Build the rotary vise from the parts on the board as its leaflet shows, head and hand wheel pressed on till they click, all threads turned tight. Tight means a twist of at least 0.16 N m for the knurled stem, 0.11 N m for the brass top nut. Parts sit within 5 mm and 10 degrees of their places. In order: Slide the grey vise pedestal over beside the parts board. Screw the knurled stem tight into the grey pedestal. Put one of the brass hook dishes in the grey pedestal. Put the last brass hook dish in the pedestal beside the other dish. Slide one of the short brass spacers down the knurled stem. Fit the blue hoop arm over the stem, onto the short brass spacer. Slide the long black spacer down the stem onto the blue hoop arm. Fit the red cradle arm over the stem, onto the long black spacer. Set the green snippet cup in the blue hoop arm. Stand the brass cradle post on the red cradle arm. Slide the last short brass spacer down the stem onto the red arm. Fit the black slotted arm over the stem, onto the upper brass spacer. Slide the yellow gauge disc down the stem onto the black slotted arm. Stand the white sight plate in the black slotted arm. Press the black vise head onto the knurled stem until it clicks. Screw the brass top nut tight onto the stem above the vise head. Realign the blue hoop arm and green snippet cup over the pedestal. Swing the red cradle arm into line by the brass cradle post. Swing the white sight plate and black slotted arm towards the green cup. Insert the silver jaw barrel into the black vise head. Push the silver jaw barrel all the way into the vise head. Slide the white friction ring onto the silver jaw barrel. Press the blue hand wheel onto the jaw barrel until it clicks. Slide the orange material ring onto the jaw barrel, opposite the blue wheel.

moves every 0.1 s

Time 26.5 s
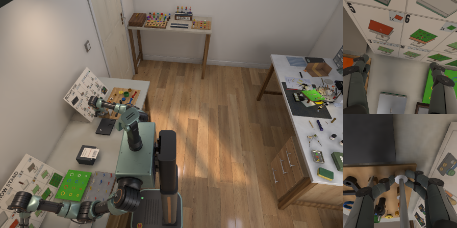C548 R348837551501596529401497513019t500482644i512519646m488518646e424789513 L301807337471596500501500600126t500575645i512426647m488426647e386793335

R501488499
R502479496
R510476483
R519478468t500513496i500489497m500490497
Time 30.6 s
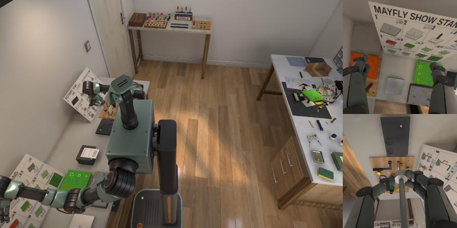C548 R360782528500596529400497510018t500483644i512519646m488517646e438741520 L301763337471596500501500600126t500575645i512426647m488426647e386749336

R500510492500481501500
R500515490500475501500
R500517489501470500500
R499518489501467500500
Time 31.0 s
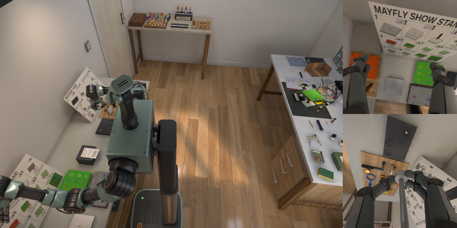C548 R359789524490595528403497474018t500483644i512519646m488517646e443740521 L301763337471596500501500600126t500575645i512426647m488426647e386749336

R499518489500466500500
R499517490500466500500
R499516490500466500500
R499516490500466500500
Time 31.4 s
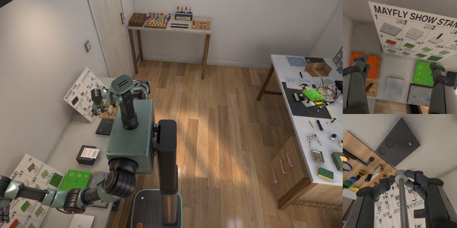C548 R357798520478595520429498429018t500483644i512519646m488517646e449737523 L301763337471596500501500600126t500575645i512426647m488426647e386749335

R499515491500467500500
R499515491500466500500
R499516491500465500500
R499516492500466500500
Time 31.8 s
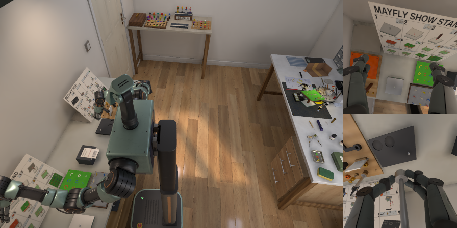C548 R356805516471596506472498404018t500483644i512519646m488517646e451738522 L301763337471596500501500600126t500575645i512426647m488426647e386749335

R498516492500465500500
R498515491500466501500
R498517491500466501500
R498518491500465500500
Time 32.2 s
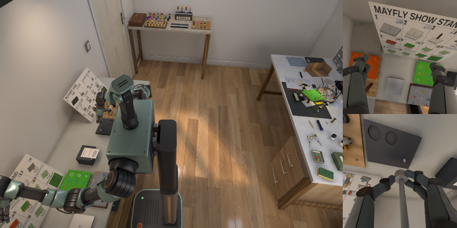C548 R355813513472595491523497403018t500483644i512519646m488517646e450745518 L301763337471596500501500600126t500575645i512426647m488426647e386749335

R498519491500465500500
R497520491501466500500
R498520492501469500500
R498519493501473500500
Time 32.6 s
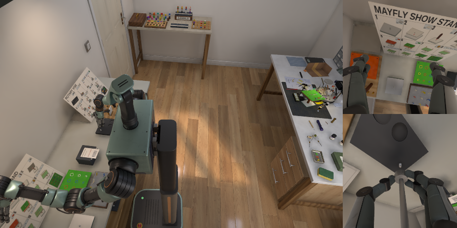C548 R353823509480596478567497426018t500483644i512519646m488517646e443754510 L301763337471596500501500600126t500575645i512426647m488426647e386749336

R500516495501482501500
R501512497500491501500
R501507499500496500500
hold
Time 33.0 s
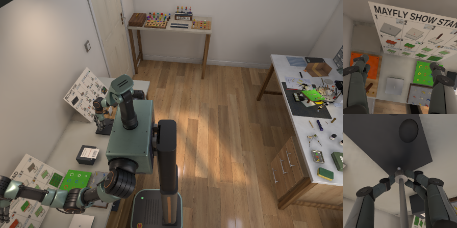C548 R353829508484595475579497439018t500483644i512519646m488517646e439757505 L301763337471596500501500600126t500575645i512426647m488426647e386749336

hold
hold
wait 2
R501500500
R500502500
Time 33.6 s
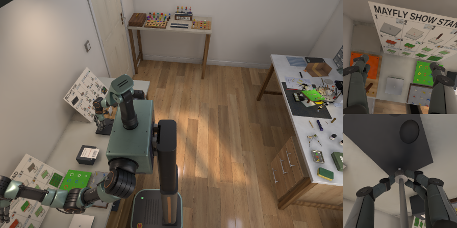C548 R353830508484596475579497439018t500483644i512519646m488517646e439758505 L301763337471596500501500600126t500575645i512426647m488426647e386749336

R499504500
R500506500
R501506499
R502506499
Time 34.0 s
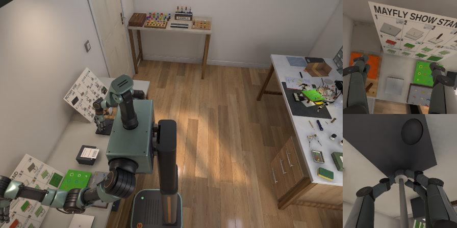C548 R352833508484595475579497439018t500483644i512519646m488517646e437759503 L301763337471596500501500600126t500575645i512426647m488426647e386749336

hold
R501500499
hold
hold
R502499499500512500500t500522489i500482494m500482493
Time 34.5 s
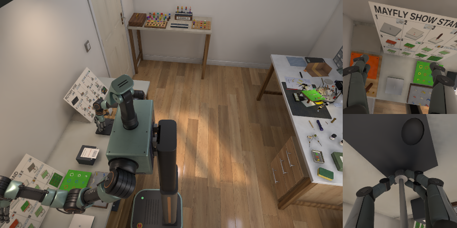C548 R352834508484596475579497439018t500483644i512519646m488517646e437759503 L301763337471596500501500600126t500575645i512426647m488426647e386749336

R503499499500526500500t500527486i500478492m500478491
R504499499500536501500t500528485i500478491
R504499498500543501500m500478490
R504499498500545500500i500478491
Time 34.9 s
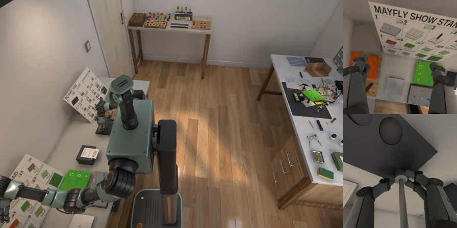C548 R353834508474595486541498409017t500483644i512518646m488517646e445759504 L301763337471596500501500600126t500575645i512426647m488426647e386749335

R503499497500546500500
R503499497500546501500
R503499496500548501500
R502499496500547500500
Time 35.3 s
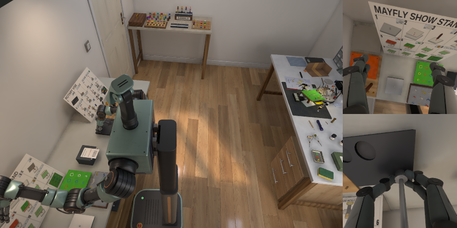C548 R353834508470595506473498404017t500483644i512518646m488517646e449763499 L301763337471596500501500600126t500575645i512426647m488426647e386749336

R502499496500550500500
R501499496500553501500
R500499495500556501500
R500499496500555500500
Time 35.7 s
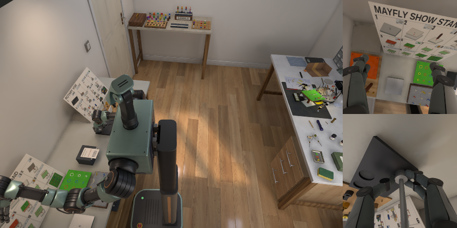C548 R353834507483595525413497451017t500483644i512518646m488517646e443769488 L301763337471596500501500600126t500575645i512426647m488426647e386749336

R499499496500554500500
R499499496500554500500
R498499497500555500500
R498499498500555500500
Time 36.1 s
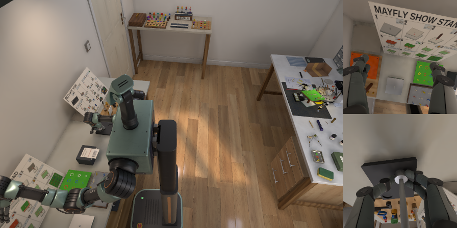C548 R353834507506595530405497530017t500483644i512518646m488517646e428770480 L301763337471596500501500600126t500575645i512426647m488426647e386749336

R498499498500554501500
R497499499500554501500
R497499500499555500500
R498499500499555500500
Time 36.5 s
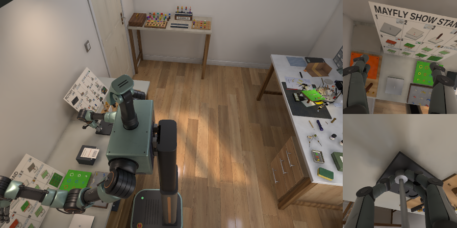C548 R353834507526595516457497590017t500483644i512518646m488517646e415764481 L301763337471596500501500600126t500575645i512426647m488426647e386749336

R498499501500554501500
R498499502500554501500
R499498502500555501500
R500498502500556500500
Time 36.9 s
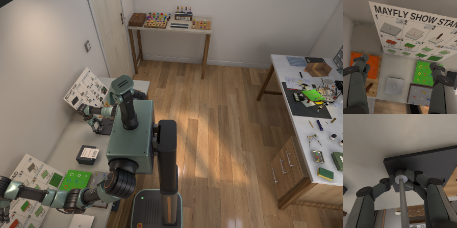C548 R352834507529595493536496593017t500483644i512518646m488517646e409758487 L301763337471596500501500600126t500575645i512426647m488426647e386749336

R500499503500555500500
R501499503500554501500
R502498502500554501500
R502498502500554501500
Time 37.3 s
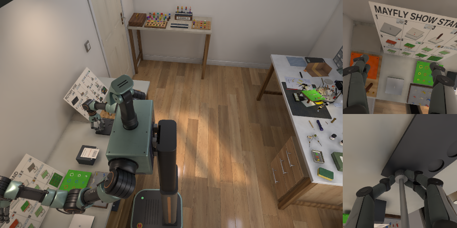C548 R352834507514596474593496538017t500483644i512518646m488517646e416758494 L301763337471596500501500600126t500575645i512426647m488426647e386749335

R502498502499545501500
R502498501499532501500
R502498500500518500500
hold
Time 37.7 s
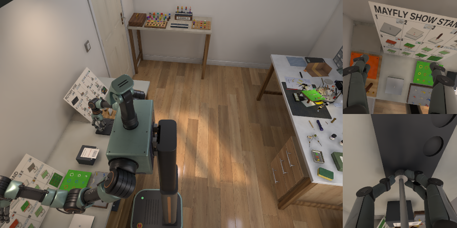C548 R352834508499596470599497488017t500483644i512518646m488517646e426759499 L301763337471596500501500600126t500575645i512426647m488426647e386749335

R501498500500501500500
hold
R501499500t500522489i500481493m500482493
R501499500500499501500t500509497i500493498m500493498
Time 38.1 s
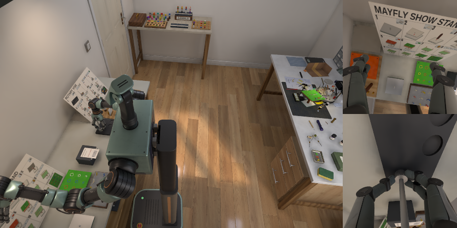C548 R352834508499596470599497487018t500483644i512518646m488517646e426759499 L301763337471596500501500600126t500575645i512426647m488426647e386749336

R501499500500497500500t500499500i500501500m500501500
R501499500500488500500t500498500i500502500m500502500
R500499499500477500500t500497500i500503500m500503500
R499499498500463500500t500497500i500503500m500503500
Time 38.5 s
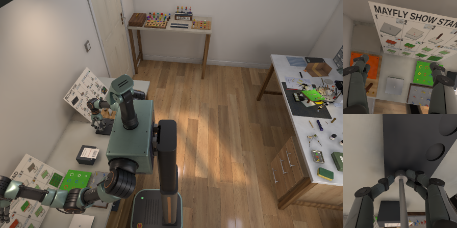C548 R352834508506595471599497512024t500480645i512521646m488521647e422758498 L301763337471596500501500600126t500575645i512426647m488426647e386749336

R499499497500451500500
R499498496501446500500i500501500
R500498496501446500500m500501500
R501498496500445500500t500498500i500501500m500502500
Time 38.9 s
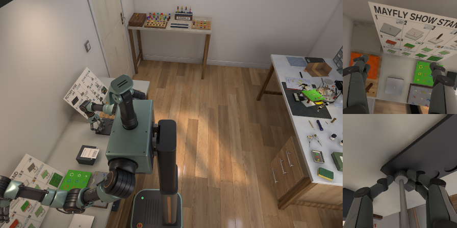C548 R352834507525595485560497580028t500478645i512523646m488522647e410757491 L300763337471596500501500600126t500575645i512426647m488426647e386749336

R502498496500445500500
R502498497501446500500t500498501
R503498497501445500500
R503498497500445499500t500499501
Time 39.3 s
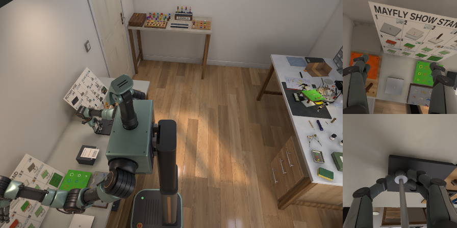C548 R352833507529595509483496598031t500475645i512524646m488524647e411761484 L301763337471596500501500600126t500575645i512426647m488426647e386749336

R503499497500445499500t500499500
R503499498500445500500
R504499498500446500500
R504499499500446500500
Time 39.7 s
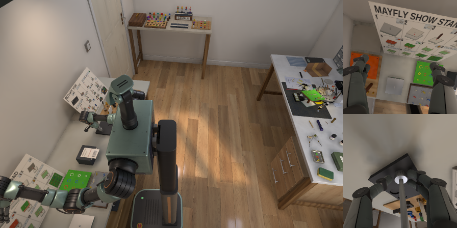C548 R353833506514595527416497554032t500475645i512524646m488524647e422768480 L301763337471596500501500600126t500575645i512426647m488426647e386749336

R504499500500446500500
R504499501501445500500
R504499501501445499500
R503499502500446499500
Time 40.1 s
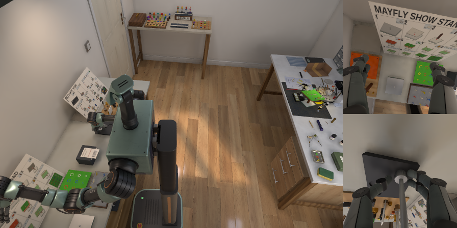C548 R353833507490595529404498474032t500475645i512524646m488524647e437770483 L301763337471596500501500600126t500575645i512426647m488426647e386749335

R502499502500446500500
R502499502500446500500
R502499502500446499500
R501498502500447499500
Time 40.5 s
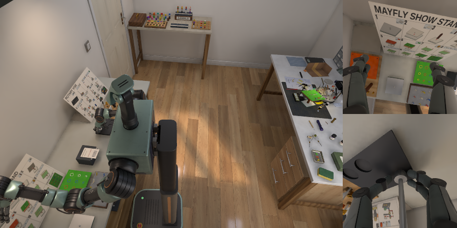C548 R353833507473595513452498412032t500475645i512524646m488524647e448766494 L301763337471596500501500600126t500575645i512426647m488426647e386749335

R501498502499450500500
R501499502499453500500
R500499502500453500500
R499498501500455500500
